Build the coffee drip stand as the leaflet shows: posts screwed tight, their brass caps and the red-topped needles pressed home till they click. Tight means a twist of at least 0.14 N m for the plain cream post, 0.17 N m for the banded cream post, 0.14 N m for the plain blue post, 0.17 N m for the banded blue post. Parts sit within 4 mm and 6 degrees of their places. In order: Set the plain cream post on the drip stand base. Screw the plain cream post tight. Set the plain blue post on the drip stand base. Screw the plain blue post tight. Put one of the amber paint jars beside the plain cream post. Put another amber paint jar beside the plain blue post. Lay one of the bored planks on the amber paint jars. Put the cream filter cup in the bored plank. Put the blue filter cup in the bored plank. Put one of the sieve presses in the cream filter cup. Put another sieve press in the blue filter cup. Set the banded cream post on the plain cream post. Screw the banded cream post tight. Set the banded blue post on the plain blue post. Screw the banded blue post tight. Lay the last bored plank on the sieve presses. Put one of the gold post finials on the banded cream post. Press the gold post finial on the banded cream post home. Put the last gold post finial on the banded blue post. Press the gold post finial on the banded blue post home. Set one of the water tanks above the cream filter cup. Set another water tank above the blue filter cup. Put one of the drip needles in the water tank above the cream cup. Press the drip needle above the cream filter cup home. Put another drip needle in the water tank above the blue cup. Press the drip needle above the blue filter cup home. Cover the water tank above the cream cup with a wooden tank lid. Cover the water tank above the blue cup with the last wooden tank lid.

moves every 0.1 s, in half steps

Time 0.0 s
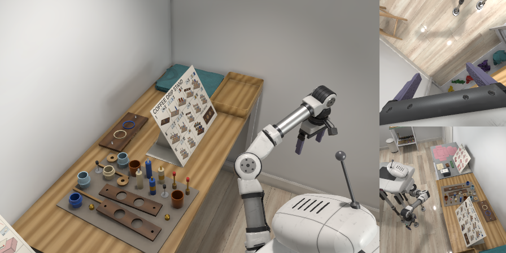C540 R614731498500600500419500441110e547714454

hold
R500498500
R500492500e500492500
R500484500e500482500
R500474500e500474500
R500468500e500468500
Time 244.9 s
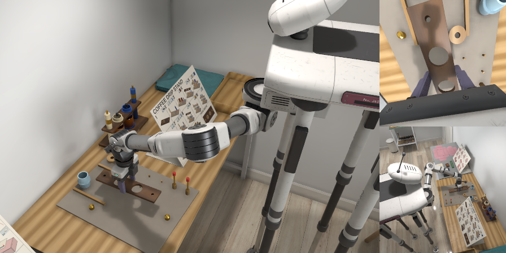C540 R439758472499600499543501590057e505661424

R494392534500516498500e512482497
R492398545502520500500e500500500
R487406560500526500500e485496514
R486418575500532500500e470490530
R482436590500540498500
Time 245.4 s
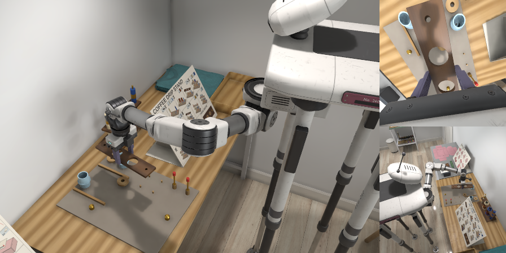C540 R436734487499600499562501579057e504658427

R480454601500544500500
R478468608502546500500
R478474610500546500500
R478476610500548500500
R479478612500548500500
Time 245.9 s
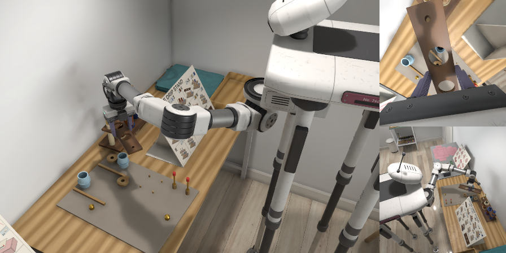C540 R431726514500600499588501547057e489657443

R479478612502548500500
R479478612502548500500
R478478610500548500500
R478478610500548502500
R479478612500548502500
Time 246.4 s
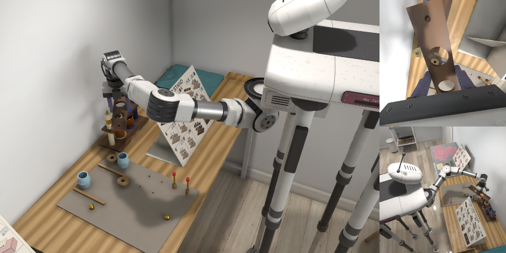C540 R426721539500600500599500511057e477660465

R479480612502548500500
R479484612500548500500
R478492610500548502500
R482510599500542502500
R484526582502534500500
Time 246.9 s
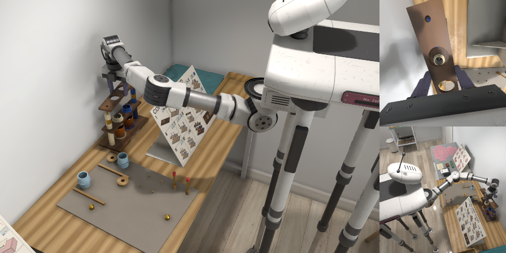C540 R420719569500600500594500467057e471664492

R489532550500522500500
R495528522500510502500
R499516502
hold
hold
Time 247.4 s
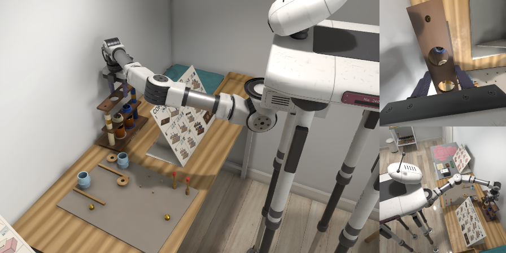C540 R419724574500600500592500461057e471668499

hold
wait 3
R499502506
R501506512502502500500
R502514510
R501520504
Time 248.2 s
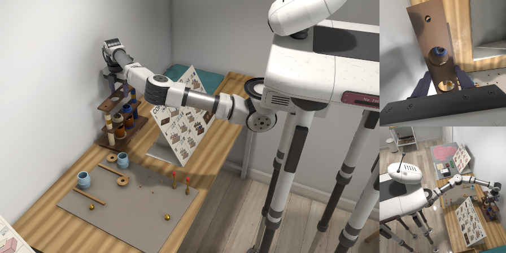C540 R419726575500600501592500460057e470669500

R500526500
R500528500
R500530500
R500526500
R500516500
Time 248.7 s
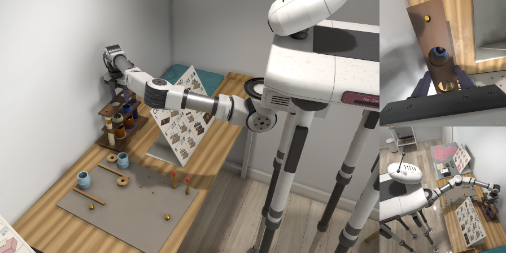C540 R419733575500600501592500460057e470672499

R500506500
hold
hold
R500502500500500500510
R500502500500500500508
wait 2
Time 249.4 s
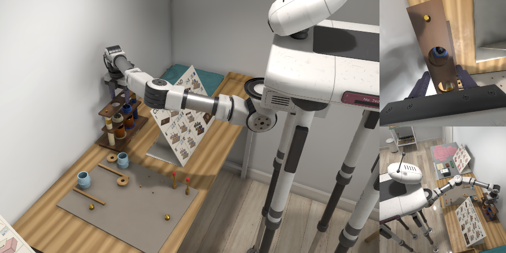C540 R419733575500600501592501460067e470672499

R500500500
hold
R500486498
R499468496
R490454476
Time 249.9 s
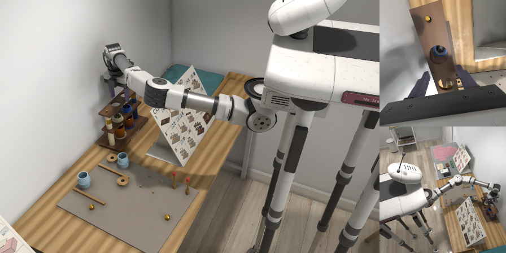C540 R419729575500600501592501460065e470671499

R481454443
R470468413500500500494
R464488397
R464508389500502498500
R468518388
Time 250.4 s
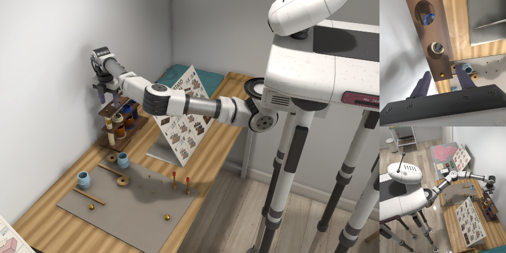C540 R412724554500600501591501460059e471668484

R474522387500502500493
R478524386
R482526385
R486528386
R488530386500500498494
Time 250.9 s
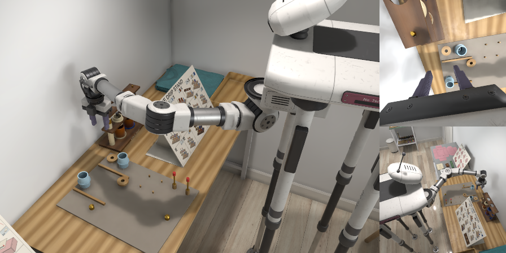C540 R406731522500600501591501459046e474670464

R488530386
R490532387500502500500
R492532387
R494534386498502500494
R495534388
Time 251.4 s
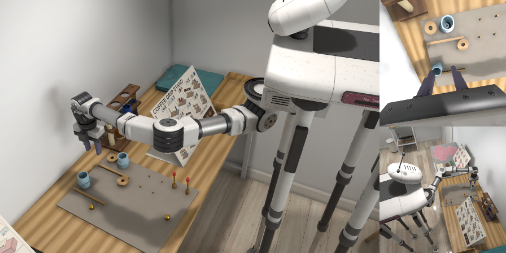C540 R404740494500600501590500457040e481674447

R497536388
R497538388
R498546392500500500496
R497558400
R497570417
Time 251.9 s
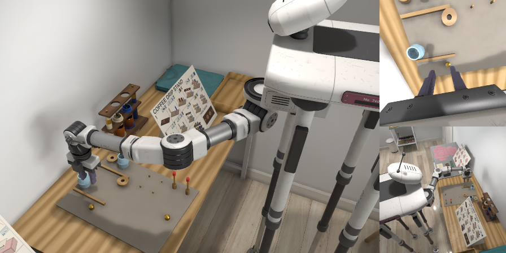C540 R404752467500600501590500457036e488681436

R498580439
R498574466500502500500
R501554485
R501528496
R500510500
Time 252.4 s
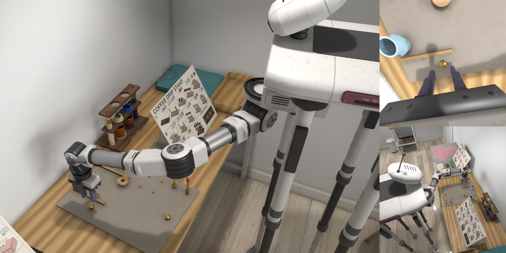C540 R404765460500600501590500457036e489689435

hold
hold
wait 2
R500518500
R500538500500498500500
R500558502
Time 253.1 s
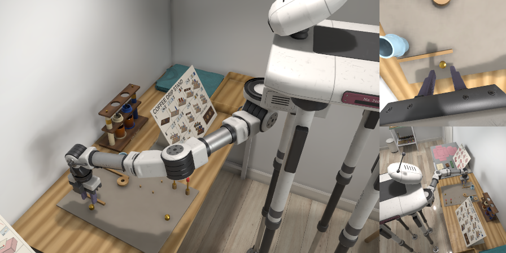C540 R403768460500600501590500457036e489691435

R499562502
R499550502
R500532500
R500514498498500500500
hold
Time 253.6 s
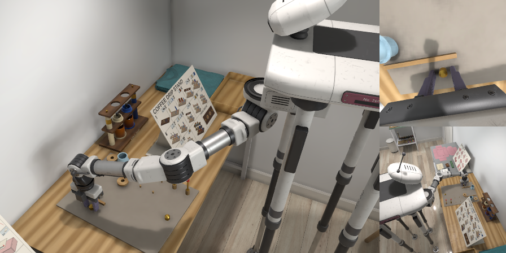C540 R403779460500600500590500457036e488696437

R500500500
R500500500500500500464
hold
hold
hold
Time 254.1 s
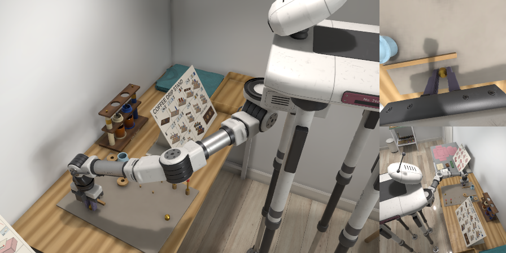C540 R403780460500600500590500457019e488696437

hold
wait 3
R500478502
R501452506
R502428526
R504418552
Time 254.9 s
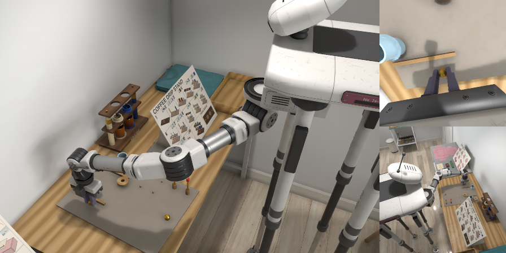C540 R404772462500600500591500457019e488692436

R503418577
R504426589500498500500
R506436597
R507438601
R505440601
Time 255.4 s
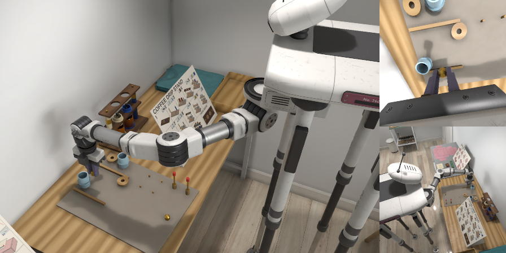C540 R405755482500600500591500458019e484681442

R505442601500498498500
R505442601
R507442601500498500500
R507442601
R505442603502498500500
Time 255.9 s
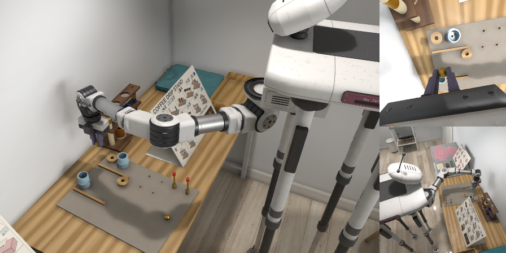C540 R406740508500600499591500459019e478674455

R505442603
R505444601500498500500
R505444601
R507446601500498500500
R506454599500498500500
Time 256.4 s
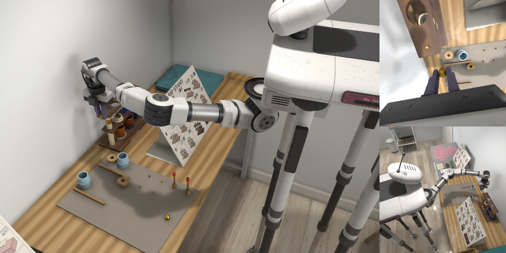C540 R407725534500600500592500461019e472668473

R506466589
R504486563
R502502534
R499508513
hold
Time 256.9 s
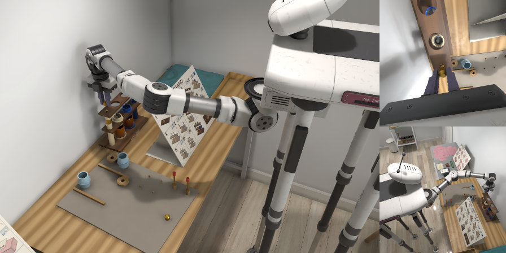C540 R408721550500600500592500461019e471667485

hold
hold
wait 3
R500518500
R502536500
R502542500
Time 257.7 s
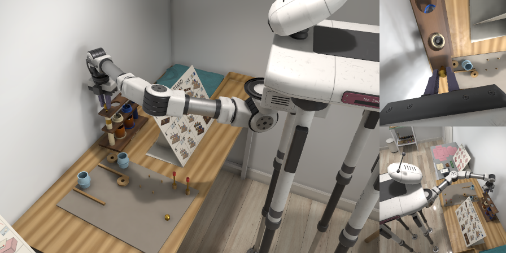C540 R409725550500600500592500462019e471669484

R500534500
R500524498
R500518498
R500512500
hold
hold
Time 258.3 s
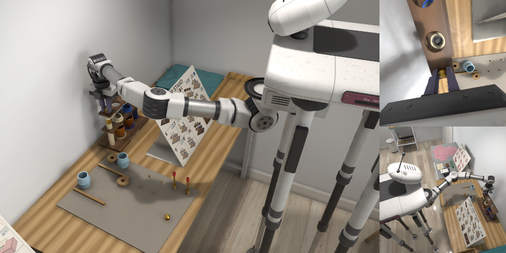C540 R408730550500600500592500462019e470671484

R500504500500500500510
hold
hold
hold
hold
hold
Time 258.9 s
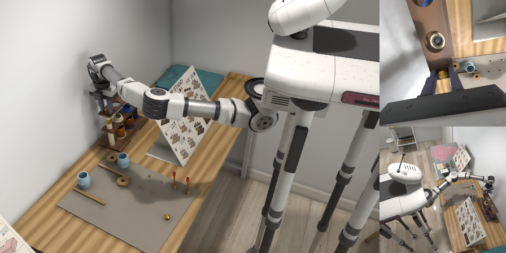C540 R409730550500600500592500462029e470672483

R500490500
R500478500
R500470500
R500474500
R500482500
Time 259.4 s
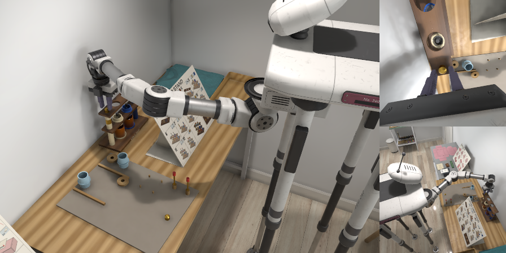C540 R409726550500600500592500462029e470669484

hold
hold
hold
R500500500500500500471
hold
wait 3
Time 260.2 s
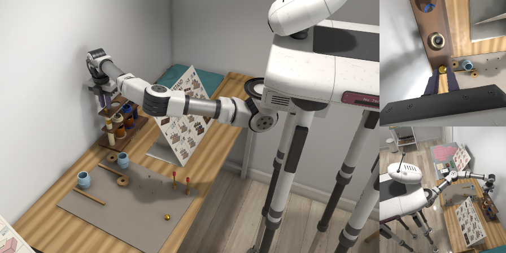C540 R409724550500600500592500462012e471669484

hold
hold
hold
R500506500
R500512500
R500520500
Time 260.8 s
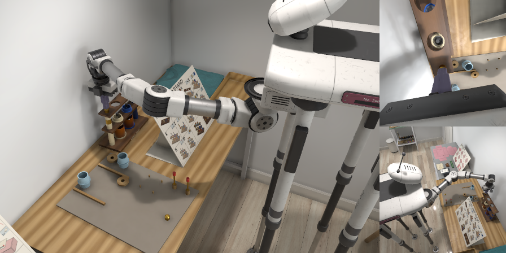C540 R409725550500600500592500461000e470669484

R500522500
R500528500
R498534500
R498536500
hold
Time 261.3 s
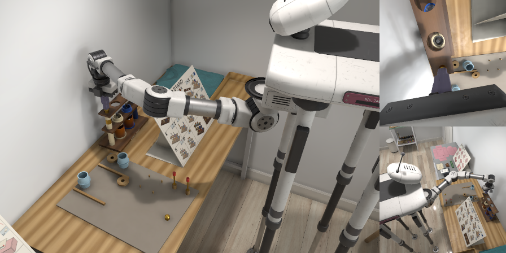C540 R409726550499600500592501462000e470670484

hold
R500514500
R501494498500500498510
R510474483500500498507
R524460464
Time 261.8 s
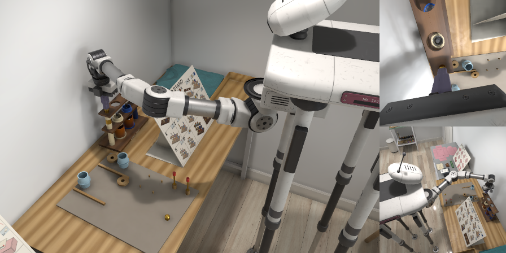C540 R409725549500600500592500461000e471668482

R543472437
R555498420
R561520408500500500507
R563528408
R563534408e546496397
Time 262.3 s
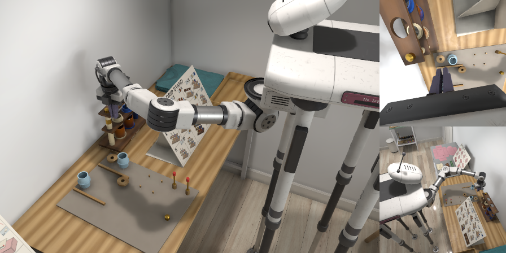C540 R422724530499600500592501462004e478665458

R563536409500500498514
R563536409
R563534409
R563534408
R563536408500500500507
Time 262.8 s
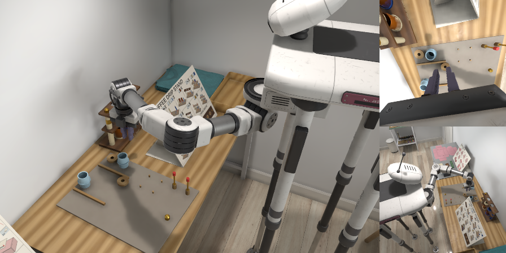C540 R438733507500600500592500462018e493665434

R561536410
R561536410
R561536410
R563536409500502498506
R561534410
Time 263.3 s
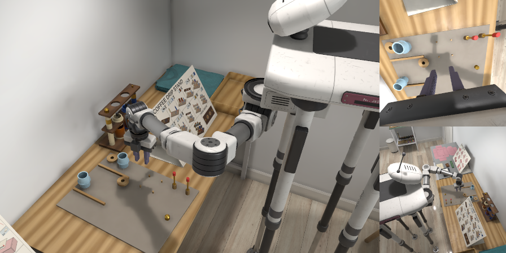C540 R454742484499600500592501461031e513668416

R561534410
R561536410
R561540410500500500505
R560544412
R557550417
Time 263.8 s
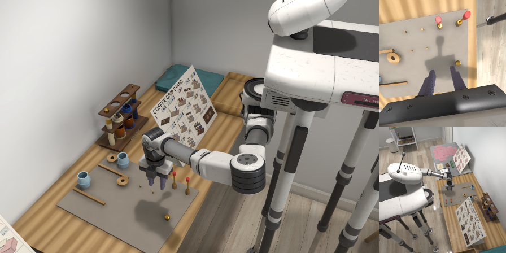C540 R468750463499600500592501461036e539671405

R547558430
R537562446
R521552468
R509536486
R501518496
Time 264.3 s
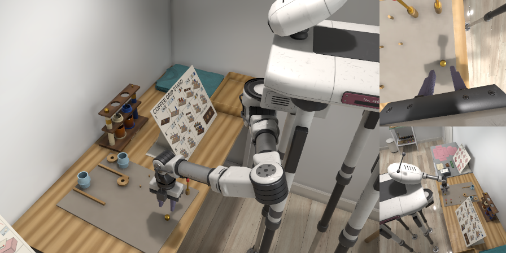C540 R478765449500600500592500461036e550676403

hold
hold
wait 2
R500518500502500500500
R498538499
R498558499
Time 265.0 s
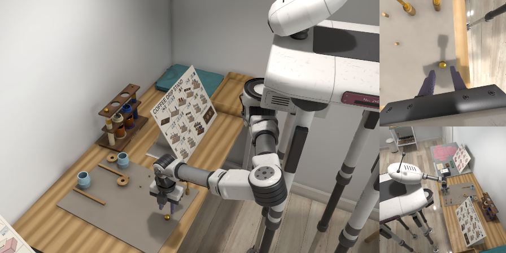C540 R478769449500600501592500461036e550679403

R498562500e489542498
R500552500e492538500
R500534502
hold
R500504500
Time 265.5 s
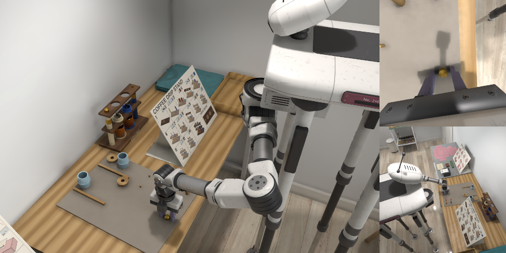C540 R477780449500600501592500461036e547686402

hold
R500500500500500500464
hold
hold
hold
hold
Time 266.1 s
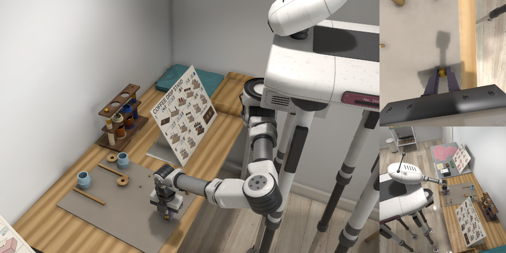C540 R477780449500600501592500461019e547686402

hold
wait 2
R500478500
R498452500
R493420512
R486406528
